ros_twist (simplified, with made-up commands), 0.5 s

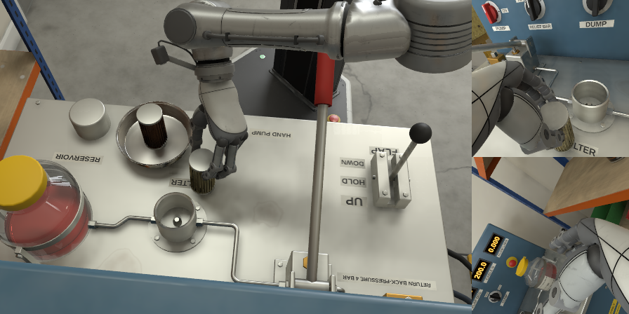R 621 -129 1077, 13 99 -6, 96 -14 -25, 104, tips 9 -10 133, 25 112 135, 7 113 135, -11 113 131. L 589 350 912, 39 -1 -92, -9 -100 -3, 35, tips 14 -24 134, 26 -76 135, 7 -75 135, -11 -45 64. Camera 805 689 1612, -33 -38 -86, -77 64 1

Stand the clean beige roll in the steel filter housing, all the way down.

right_twist: {linear: {x: -0.001, y: 0.000, z: 0.001}, angular: {x: 0.00, y: 0.00, z: 0.00}}
right_gripper: {position: 0.104}
right_thumb: {thumb_x: 0.000, thumb_y: 0.000, thumb_z: 0.000}
right_index: {index_x: 0.000, index_y: 0.000, index_z: 0.000}
right_middle: {middle_x: 0.000, middle_y: 0.000, middle_z: 0.000}
right_ring: {ring_x: 0.000, ring_y: 0.000, ring_z: 0.000}
left_twist: {linear: {x: 0.072, y: 0.030, z: 0.149}, angular: {x: 0.00, y: -0.01, z: -0.41}}
left_gripper: {position: 0.020}
left_thumb: {thumb_x: 0.000, thumb_y: 0.001, thumb_z: -0.002}
left_index: {index_x: 0.000, index_y: 0.000, index_z: 0.000}
left_middle: {middle_x: 0.000, middle_y: 0.000, middle_z: 0.000}
left_ring: {ring_x: 0.000, ring_y: -0.002, ring_z: -0.004}
